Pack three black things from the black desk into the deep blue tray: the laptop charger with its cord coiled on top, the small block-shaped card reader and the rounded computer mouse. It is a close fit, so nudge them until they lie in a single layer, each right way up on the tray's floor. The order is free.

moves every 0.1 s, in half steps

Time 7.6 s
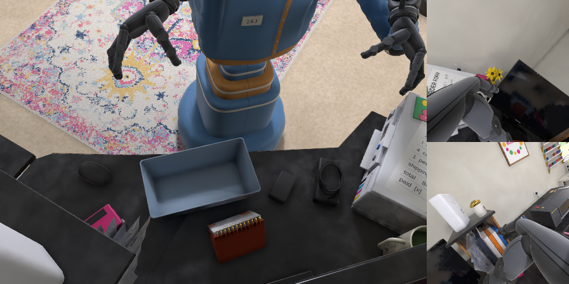C562 R470644368521538410403500477096t517487622i529606623m506607625r482607621e413626451 L605664385430532436431495573096t517513622i529394624m506393625r482393621e651715458

R494502503 L496500503
hold
R493506503502500498500
R492512501505500493500
R492520501508500490500e519474492
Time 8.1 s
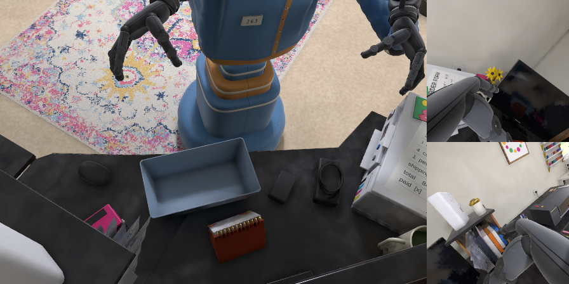C562 R470645368522539411403503478096t517487622i529606623m506607625r482607621e413627450 L605664385430532436431494573096t517513622i529394624m506393625r482393621e651715458

R492526501512500486500e520472496
R493532503513500481500e518474497
R493540505516500477500e516478497
R495544507519502472500e515478495
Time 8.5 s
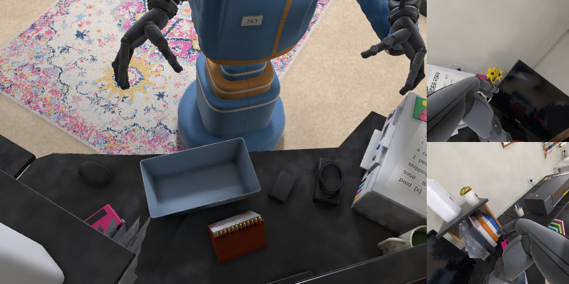C562 R470653368528545415404518478096t517487622i529606623m506607625r482607621e412627452 L605664385430532436431494573096t517513622i529394624m506393625r482393621e651715458

R500548508522502467500e515478495
R502550510524502463500e514478497
R505550513526504456500e512480500
R510548519528508452500e512482498
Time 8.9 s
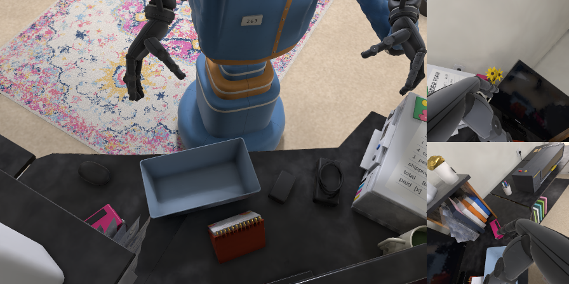C562 R473664370540550423414549486096t517487622i529606623m506607625r482607621e410629454 L605664385430532436431494573096t517513622i529394624m506393625r482393621e651715459

R514546520527510448500e512484498
R520540519528512442500e510484500
R524532520529516436500e508484500
R526522520528520432500e506488499
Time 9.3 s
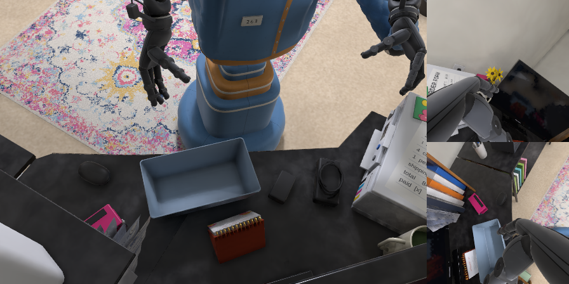C562 R480672374555544429444582508096t517487622i529606623m506607625r482607621e409631458 L605664385430532436431494573096t517513622i529394624m506393625r482393621e651715458

R527510515528522430500e506492497
R526498507529526425500e503494495
R522488500528532422500e501498494
R517476491528536420500e498504490
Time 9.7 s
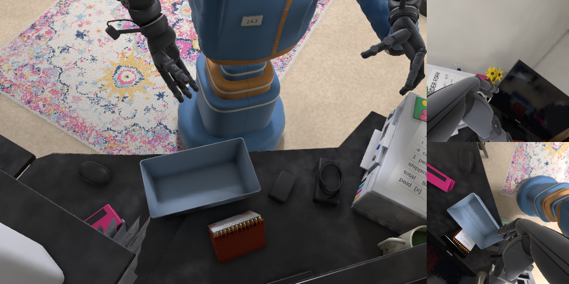C562 R488671374559526424502594534096t517487622i529606623m506607625r482607621e407633462 L605664385430532436431494573096t517513622i529394624m506393625r482393621e651715458

R507468482529538417500e497508486
R493462471529542417500e497510486
R479460461529548417500e497510486
R463462454531550417500e497512484
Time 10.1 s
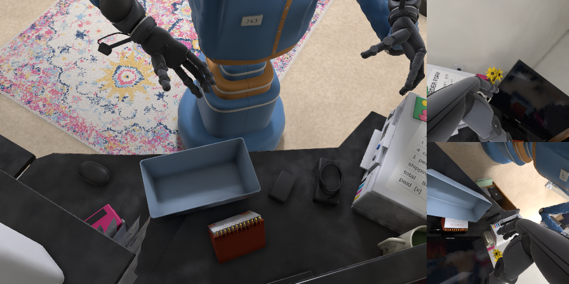C562 R488663368546512412561568541096t517487622i529606623m506607625r482607621e405637464 L605665385430532436431494573096t517513622i529394624m506393625r482393621e651715458

R443466447532552419500e495512487
R427476445532556421500e495512487
R414490445532558423500e497510486
R403504449533558425500e497510486
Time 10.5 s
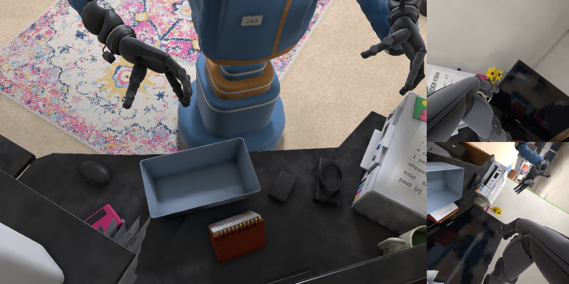C562 R474656355513517402599507515096t517487622i529606623m506607625r482607621e403643465 L605664385430532436431494573096t517513622i529394624m506393625r482393621e651715458

R394520453533558427500
R389536462534560431500
R391552472535558435500e499508482
R395566481535556438500e496516480
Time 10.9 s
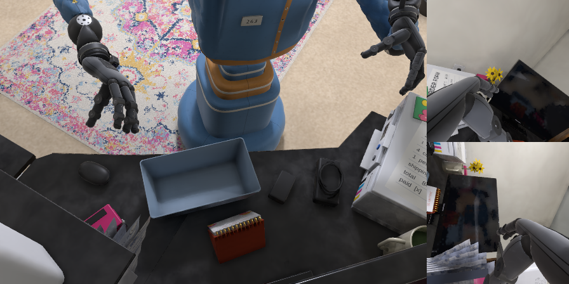C562 R448663343485547413578451460096t517487622i529606623m506607625r482607621e402647466 L605664385430532436431494573096t517513622i529394624m506393625r482393621e651715458

R399578492538556442500e496514480
R409584503537554446500e496514480
R421586513536550451500e496516480
R433590523536546455500e496520478
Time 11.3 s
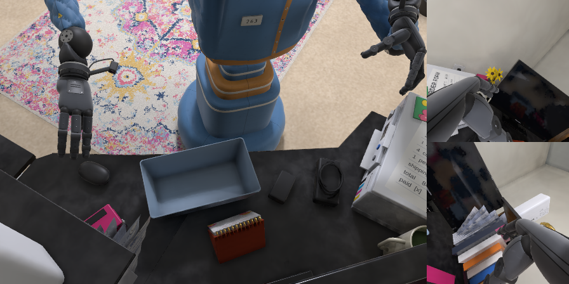C562 R427682344481577439528445421096t517487622i529606623m506607625r482607621e401650466 L605664385430532436431494573096t517513622i529394624m506393625r482393621e651715458

R442588529535544459500e496522478
R453584533533540461500e496522478
R464578535532536465500e496522478
R472570536529534470500e496520480
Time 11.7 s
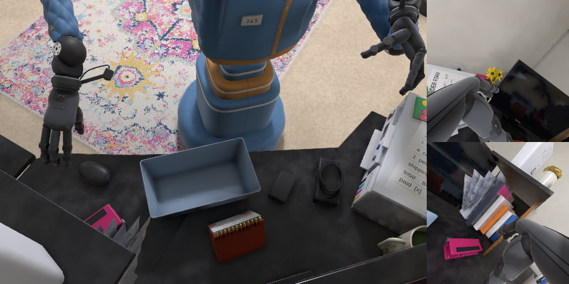C562 R417701352493594467486466407096t517487622i529606623m506607625r482607621e400652466 L605664385430532436431494573096t517513622i529394624m506393625r482393621e651715459

R480562536528530474500e498522476
R484554535524526477500e498520478
R488546533521522480500e498518480
R491538528517516485500e498516480
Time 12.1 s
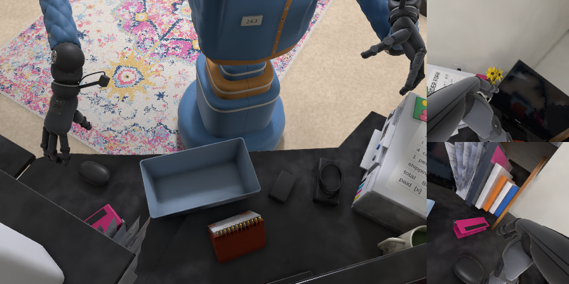C562 R415713360506599485462488408096t517487622i529606623m506607625r482607621e400655466 L605664385430532436431494573096t517513622i529394624m506393625r482393621e651715458

R496530521514512487500e498514480
R497522517510510490500e499510482
R496516513507506495500e499512482
Re499512482
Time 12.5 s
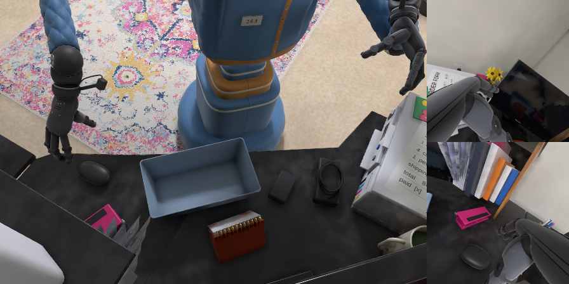C562 R415718364512599493455499411096t517487622i529606623m506607625r482607621e400656466 L605664385430532436431494573096t517513622i529394624m506393625r482393621e651715458

R496504503502500500500
hold
R498502500
hold
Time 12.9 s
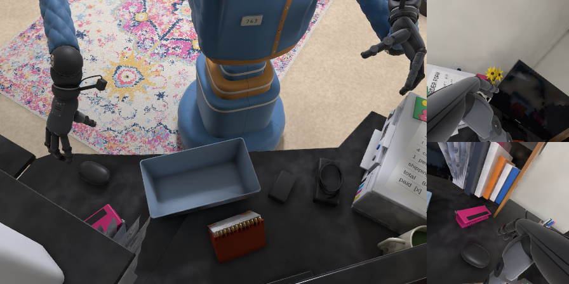C562 R415718364512599494455500411096t517487622i529606623m506607625r482607621e400656466 L605664385430532436431494573096t517513622i529394624m506393625r482393621e651715459

R499510496t500505501i499495501m500494500r500495500
R499522486t500511502i499489501m500489500r501489500
R503538471500498500500i499489501m500488500r501488500
R506556458498496498500t500507500i500495500m500495500r501490500
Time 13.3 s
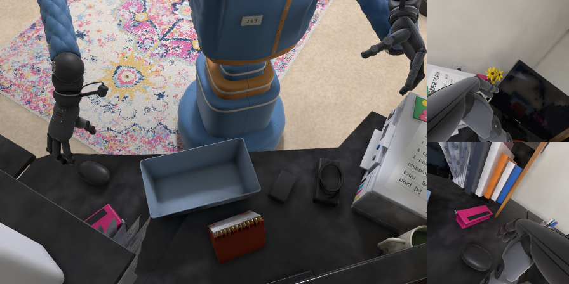C562 R416722360512599494455500411084t517496624i528596625m506597625r483597621e399658461 L605664385430532436431494573096t517513622i529394624m506393625r482393621e651715459

R509572462498496498500t500504500i500496500m500495500r500495500
R509580474t500503500
R508574486t500507501i500495500
R507562495t500502500i500499500
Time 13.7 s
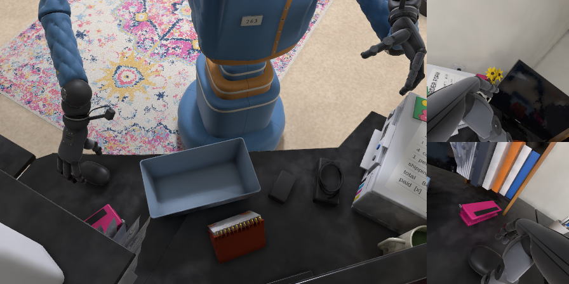C562 R418738353513599494457500410075t517501624i528592625m506593625r483592621e400664451 L605664384430532436431494573096t517513622i529394624m506393625r482393621e651715459

R504552499t500506500i500497500m500498500
R502544500t500498499i500501500m500499500
R502532500
hold
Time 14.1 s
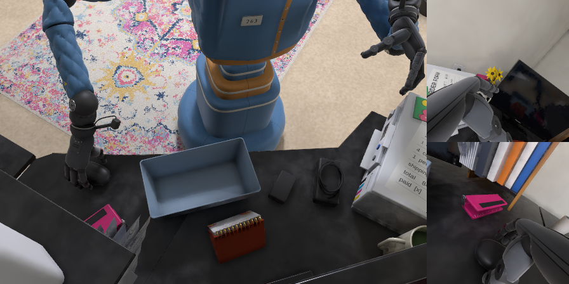C562 R419747353513599494457500410072t517503623i528591625m506592625r483592621e401667448 L605664385430532436431494573096t517513622i529394624m506393625r482393621e651715459

hold
R496502503
hold
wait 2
R494504503
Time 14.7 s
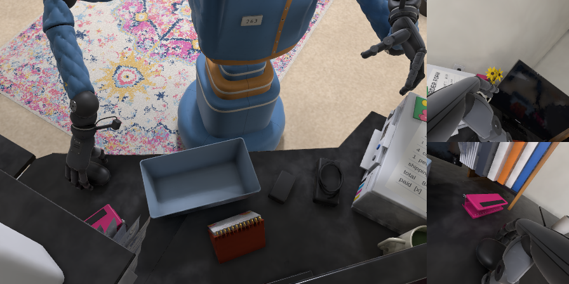C562 R419748353513599493457500410073t517502623i528591625m506592625r483592621e401667448 L605664385430532436431494573096t517513622i529394624m506393625r482393621e651715459

R494506503
hold
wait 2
Rt500507500i500495500m500495500r500495500
hold
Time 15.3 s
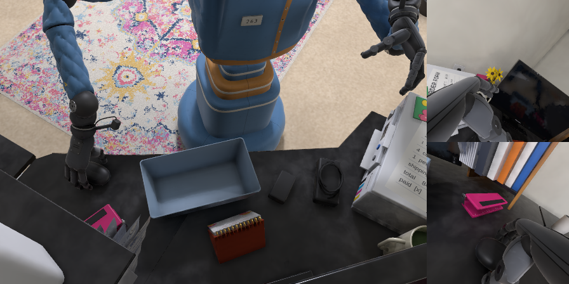C562 R419748353513599493457500410072t517502623i528591625m506591625r483592621e401667448 L605664385430532436431494573096t517513622i529394624m506393625r482393621e651715459

Rt500507500m500495500r500495500
Rt500506500i500495500m500495500r500495500
Rt500506500i500495500m500495500r500495500
Ri500495500m500495500r500495500
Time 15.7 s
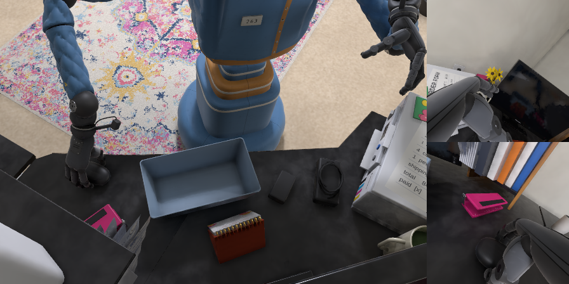C562 R419748353513599493457500410058t517510623i527585625m506585625r484586621e401667448 L605664385430532436431494573096t517513622i529394624m506393625r482393621e651715459

Rt500504500i500495500m500495500r500495500
Rt500504500i500495500m500495500r500495500
Ri500495500m500495500r500495500
Rt499500500i500499500m500499500r501494500
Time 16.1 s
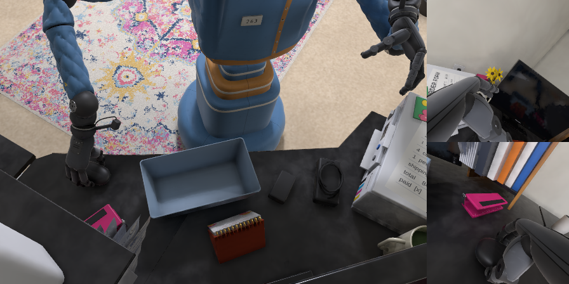C562 R419748353513599493457500410049t517513623i526579625m506579625r485579621e401667448 L605664385430532436431494573096t517513622i529394624m506393625r482393621e651715459

Rt500506500i500498500r500498500
Rt500513499i500495499m500498499
Rt501518498i499492499m500496499r500499500
Rt501516498
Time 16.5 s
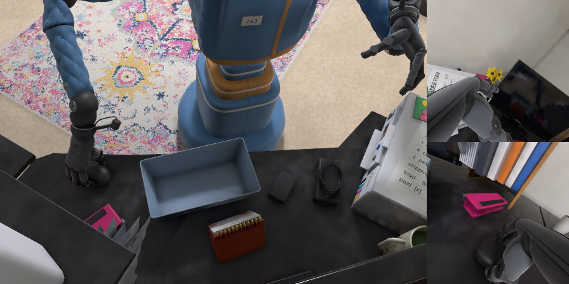C562 R419748353513599494457500410047t517515624i526579625m506579625r485579621e401667448 L605664385430532436431494573096t517513622i529394624m506393625r482393621e651715459

Rt501517498i499491499m500494499
Rr500497499
R498494500
R498478500
R496454503500502500500
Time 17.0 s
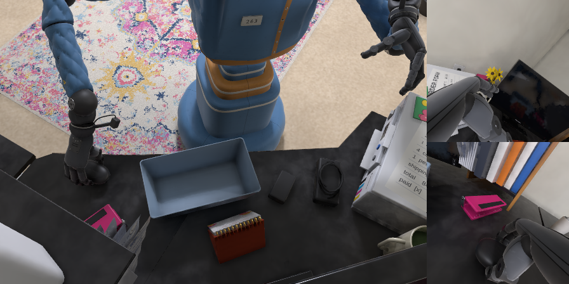C562 R419744353513599494457500410047t517515624i526578625m506579625r485579621e401666448 L605664384430532436431494573096t517513622i529394624m506393625r482393621e651715459

R498426502
R500410500500504500500
R506404499500506500500
R520408496500512500500
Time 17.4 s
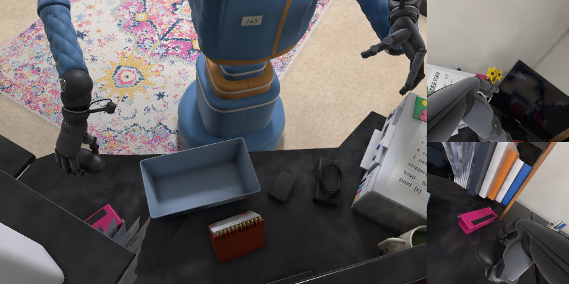C562 R420724353512599493453499412047t517515624i526578625m506579625r485579621e400662453 L605664385430532436431495573096t517513622i529394624m506393625r482393621e651715459

R543422492500520500500
R566446486500528500500
R582476483500534500500
R590494481500536500500
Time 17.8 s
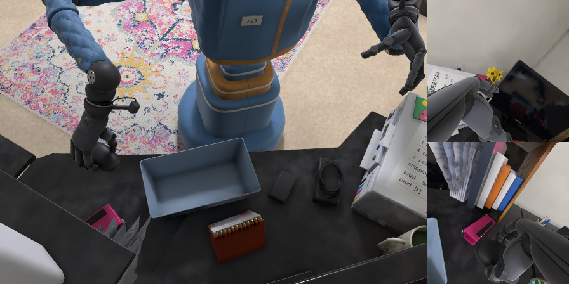C562 R436713349510599490434499425047t517515624i526578625m506579625r485579621e402666444 L605665384430532436431494573096t517513622i529394624m506393625r482393621e651715459

R594500480500536500500
R596502478500536500500e570552371
R596504480500536500500
R594504480500536500500
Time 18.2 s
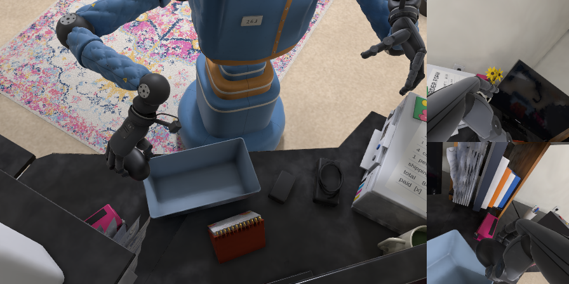C562 R458713344507599488416499447047t517515624i526578625m506579625r485579621e414676422 L605665384430532436431494572096t517513622i529394624m506393625r482393621e651715458

R592508483500536500500
R590510481500534500500e608508401
R587518484500532500500e604472413
R567522488500526500500e588462435
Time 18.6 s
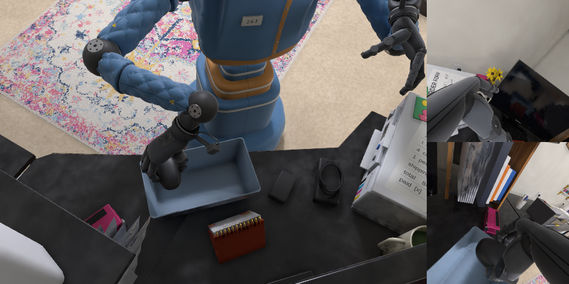C562 R478716340504599486405499470047t517515624i526578625m506579625r485579621e433677403 L605664385430532436431494572096t517513622i529394624m506393625r482393621e651715458

R533532494500514500500e558478461
R508532499e533494480
R498518500e520500488
hold
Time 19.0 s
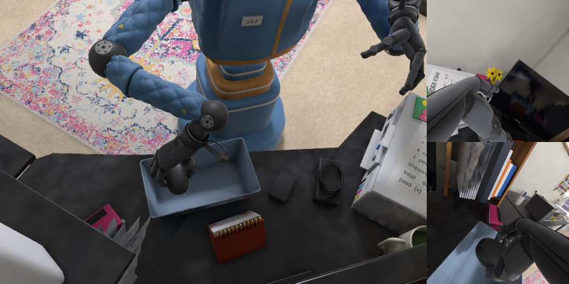C562 R481721339503599486404499473047t517515624i526578625m506579625r485579621e438674399 L605664385430532436431494573096t517513622i529394624m506393625r482393621e651715458

hold
R496502503
R496510503
R496522503e520496488
R496540501500502500500e524498485
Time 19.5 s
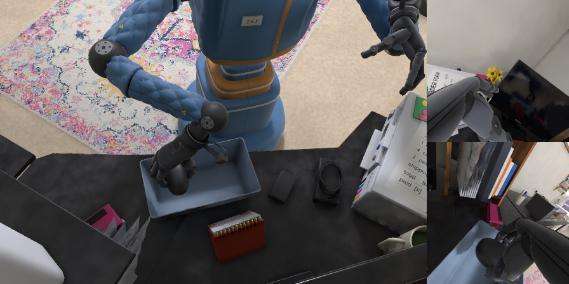C562 R481723339503599487404499473047t517515624i526578625m506579625r485579621e438674399 L605664385430532436431494573096t517513622i529394624m506393625r482393621e651715458

R496558501e524514487
R496570501
R496568501
R498562502
